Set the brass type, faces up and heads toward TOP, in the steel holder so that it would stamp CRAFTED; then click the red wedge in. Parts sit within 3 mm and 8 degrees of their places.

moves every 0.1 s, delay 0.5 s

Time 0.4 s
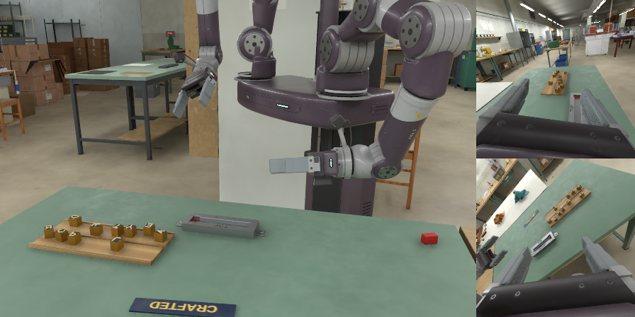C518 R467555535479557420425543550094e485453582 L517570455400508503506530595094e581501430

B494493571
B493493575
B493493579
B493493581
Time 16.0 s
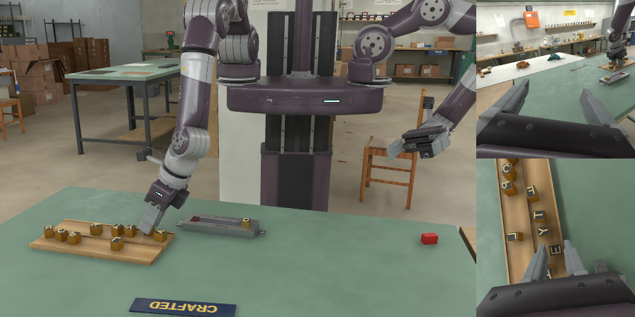C518 R448609464455588512525500597032e483495487 L601570481437508423428531562094e660501517

hold
R500493501
R500482501
R504476503500507500500
R511477506500521500500
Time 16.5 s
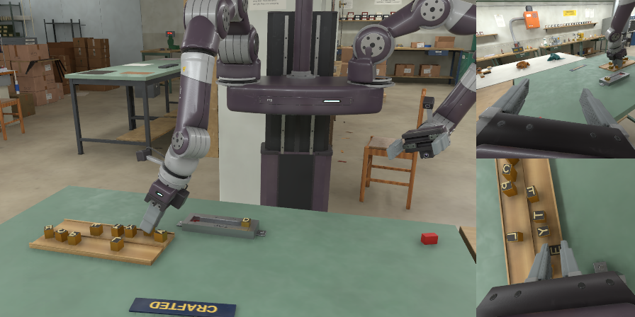C518 R448609464455588512525500597021e483495487 L601570481437508423428531562094e660501517

R517481508500532499500
R520488508501537499500
R521494508501538499500
R522496508500538499500
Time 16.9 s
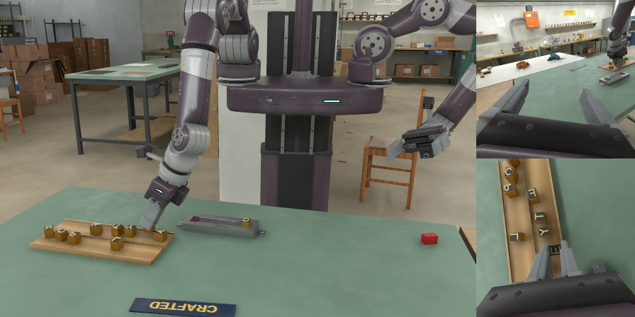C518 R448606464454588511525500597021e483492488 L601570481437508423428531562094e660501517

R522496508500538499500
R522497507500538499500
R522498506500538499500
R522499505500538498500
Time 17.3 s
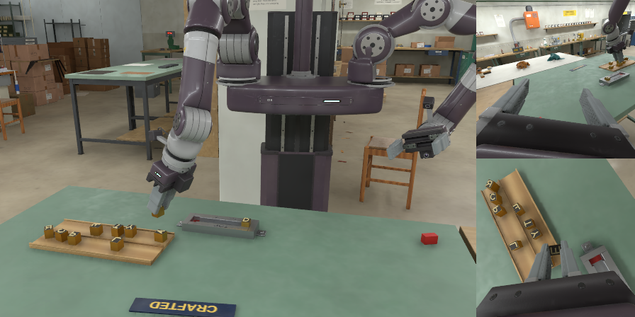C518 R454598467462588528560501580021e485488486 L601570481437508423428531562094e660501517

R522499505500538498500
R522499504500539499500
R523499504500539499500
R522499503500538499500
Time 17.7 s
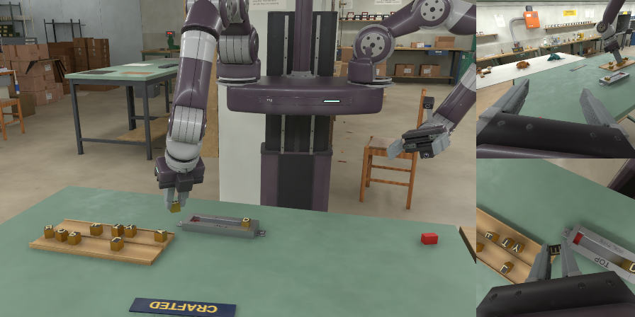C518 R464596469482588544593501536021e484490484 L601570481437508423428531562094e660501517

R522499503500538499500
R521500502500539499500
R520500501499539499500
R520501500499539499500
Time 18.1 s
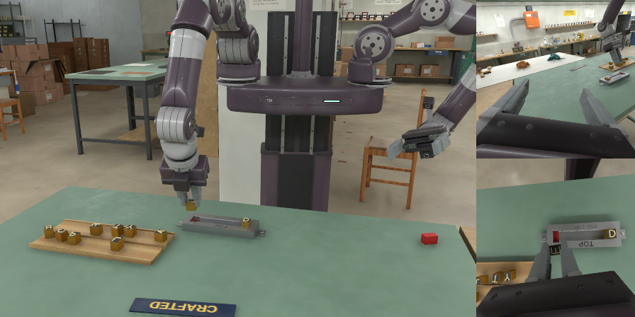C518 R475596471512588545597501474021e479487482 L601570481437508423428531562094e660501517

R520501500500538499500
R519501500500538499500
R518502499499538499500
R517504500499537499500
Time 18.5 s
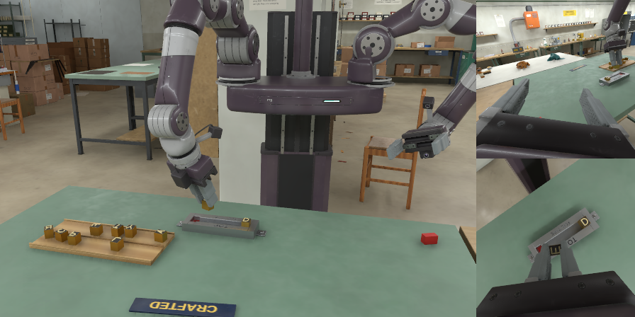C518 R483596472531588535574501432021e477485484 L601570481437508423428531562094e660501517

R514505500500532499500
R509506500500524500500
R505505501500515500500
hold
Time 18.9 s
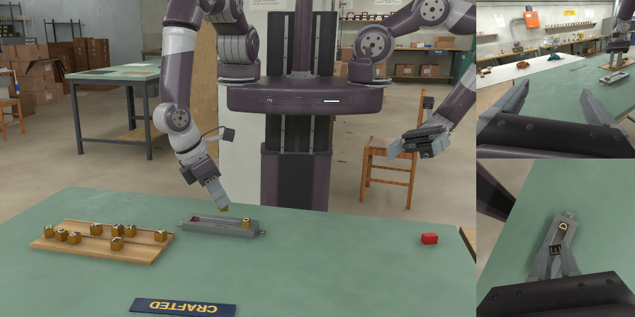C518 R492597471545588513526501403021e475482488 L601570481437508423428531562094e660501517

R500500501
hold
hold
R501504501
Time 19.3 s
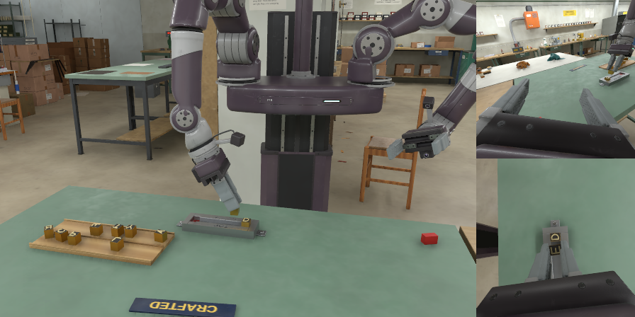C518 R499600471546588490478500402021e478481491 L601570481437508423428531562094e660501517

R502508502
R501510502499500500500
R500510502
R500508501
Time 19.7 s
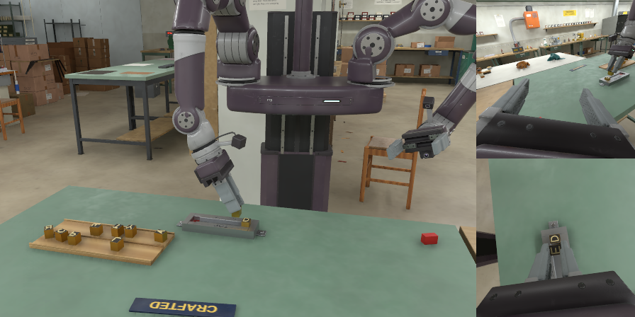C518 R499600471545588489475501403021e478481491 L601570481437508423428531562094e660501517

R500505501
R500504501
R500504501
R500504500
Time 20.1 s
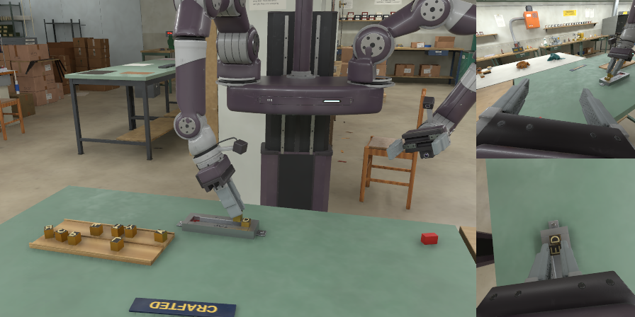C518 R500604471546588489476500403021e478484490 L601570481437508423428531562094e660501517

R501502500
R501501501
hold
hold
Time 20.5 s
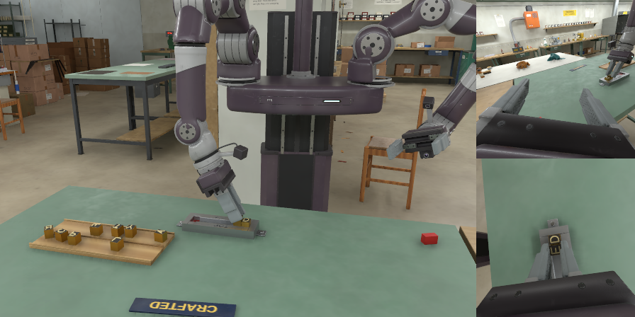C518 R500607471545588489476500403021e478487490 L601570481437508423428531562094e660501517

hold
R501500500500500500511
hold
R500499501
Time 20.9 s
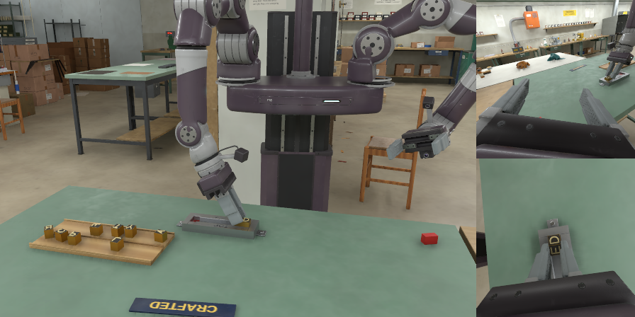C518 R500608471545588488476500403021e478489489 L601570481437508423428531562094e660501517

hold
R498494501
R497484501
R484478499502501506500
R463478497504502514500
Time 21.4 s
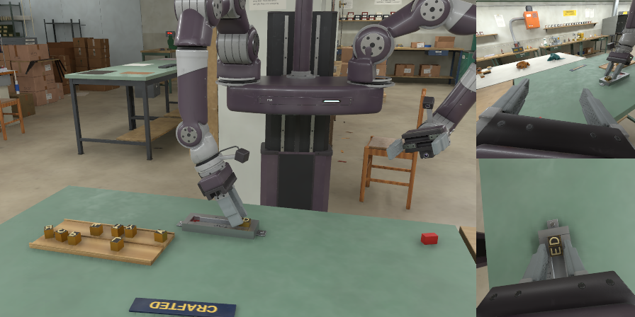C518 R501608471545588489476500403032e478489489 L601570481437508423428531562094e660501517

R449484496505502519500
R445490495506502521500
R447496495506503521500
R452498496506503519500
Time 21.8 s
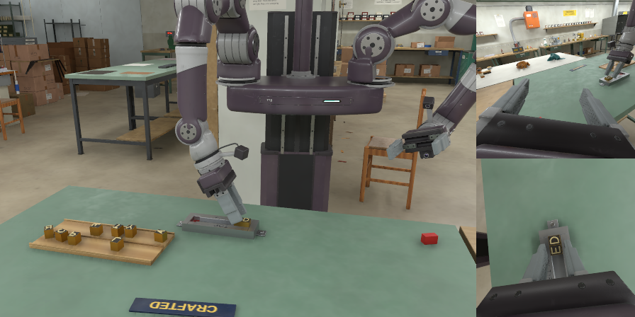C518 R500605471545588488476500403032e478486490 L601570481437508423428531562094e660501517

R458499497505502517500
R460500497504502516500
R455500497505502518500
R446500496506503521500
